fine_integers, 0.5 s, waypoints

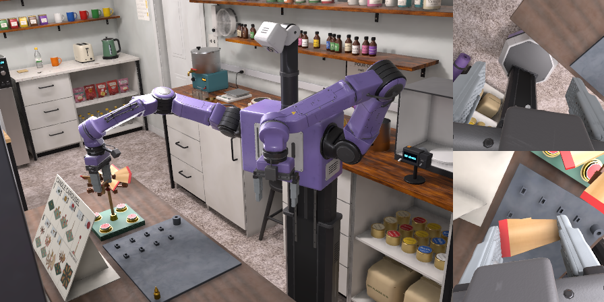R 522 -503 268, 0 0 -100, -92 -40 0, 63. L 424 183 358, 0 0 -100, 25 -97 0, 94. Base. Camera 1396 832 987, -71 -60 -38, -62 78 -7
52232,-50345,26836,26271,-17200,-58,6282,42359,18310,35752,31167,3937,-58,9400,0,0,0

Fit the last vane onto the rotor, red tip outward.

49435,-61455,29444,21324,-22909,-143,5179,42365,18311,35757,31168,3938,-51,9400,6,0,4
